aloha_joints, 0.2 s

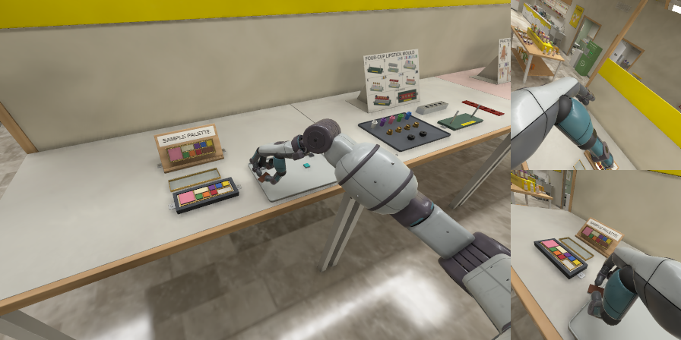R joints 49 48 -17 108 65 -65 6, 721 -275 54, 2 27 -96, 91 40 13, 6, tips 24 38 134, 27 73 136, 9 55 79. L joints 125 42 -56 135 48 -115 149, 621 100 580, 76 -48 -44, -53 -85 0, 119, tips 21 14 152, 30 -130 154, 6 -130 154. Torso joints 449. Head -23 40. Camera 210 -33 564, 70 -30 -65, -39 -92 0
[2.181, 0.742, -0.979, 2.362, 0.841, -2.005, 2.597, 1.00, 0.021, 0.014, 0.152, 0.030, -0.130, 0.154, 0.006, -0.130, 0.154, 0.855, 0.830, -0.291, 1.879, 1.139, -1.141, 0.098, 0.05, 0.024, 0.038, 0.134, 0.027, 0.073, 0.136, 0.009, 0.055, 0.079, 0.449, -0.397, 0.701]

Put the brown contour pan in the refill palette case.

[2.178, 0.744, -0.979, 2.364, 0.839, -2.002, 2.598, 1.00, 0.021, 0.013, 0.152, 0.030, -0.130, 0.154, 0.006, -0.130, 0.154, 0.855, 0.702, -0.331, 1.965, 0.819, -1.171, 0.448, 0.00, 0.025, 0.044, 0.131, 0.028, 0.067, 0.133, 0.009, 0.056, 0.078, 0.450, -0.398, 0.701]
